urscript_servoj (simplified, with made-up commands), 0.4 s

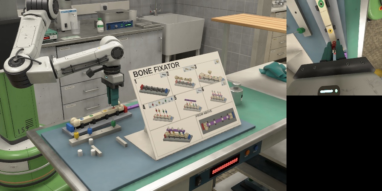R joints 54 61 -91 118 -117 102 164, 683 57 85, 1 -1 -100, -98 22 -1, 15. Torso joints 474. Base. Camera 1583 -734 599, -63 68 -38, 73 68 0
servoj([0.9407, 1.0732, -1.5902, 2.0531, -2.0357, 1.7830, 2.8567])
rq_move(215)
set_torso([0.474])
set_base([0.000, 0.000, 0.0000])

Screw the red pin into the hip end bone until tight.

servoj([0.9427, 1.0552, -1.5792, 2.0533, -2.0478, 1.7991, 2.9583])
rq_move(174)
set_base([0.000, 0.000, -0.0003])
